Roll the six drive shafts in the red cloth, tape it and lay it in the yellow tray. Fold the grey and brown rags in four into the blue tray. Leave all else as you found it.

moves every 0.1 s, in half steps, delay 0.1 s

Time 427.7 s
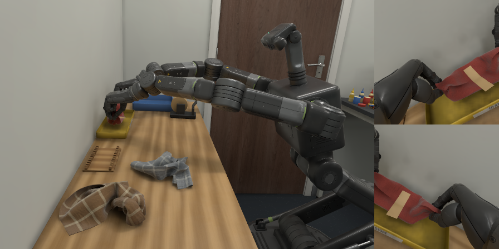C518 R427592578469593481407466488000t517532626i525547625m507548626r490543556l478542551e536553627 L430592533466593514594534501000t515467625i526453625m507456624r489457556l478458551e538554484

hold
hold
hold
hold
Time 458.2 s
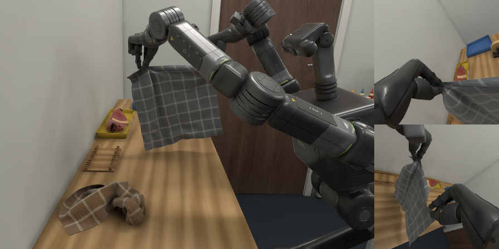C518 R521535495485598509418482554000t516538625i527553626m506550626r490543556l478542551e566504553 L467535491478591536549542424000t513462625i524453624m505449627r490458556l478458551e543539415

hold
hold
hold
hold
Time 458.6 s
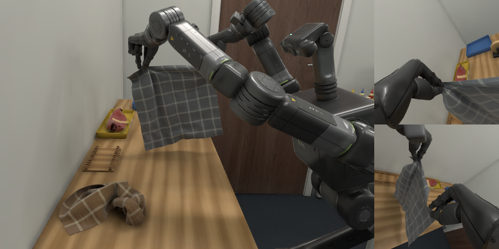C518 R521535495485598509418482554000t516538625i527553626m506550626r490543556l478542551e566504553 L467535491478591536549542424000t513462625i524453624m505449627r490458556l478458551e543539415

hold
hold
hold
hold
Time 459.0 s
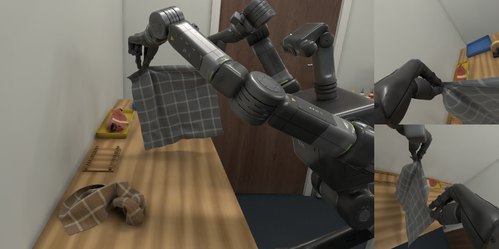C518 R521535495485598509418482554000t516538625i527553626m506550626r490543556l478542551e566504553 L467535491478591536549542424000t513462625i524454624m505449627r490458556l478458551e543539415

hold
hold
hold
R506498491 L500498490
R505498483 L499498482
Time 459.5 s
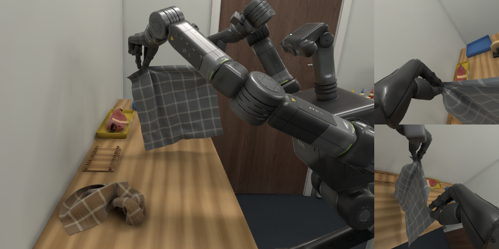C518 R521534495485598509418482554000t516538625i527553626m506550626r490543556l478542551e566504553 L468535491478591536549542424000t513462625i524454624m505449627r490458556l478458551e543539415

R505498472502496498500 L500498469
R505498462 L499498459498500500500
R505498450500494500500 L500498447498502500500
R504498444500494500500 L501498441498502500500
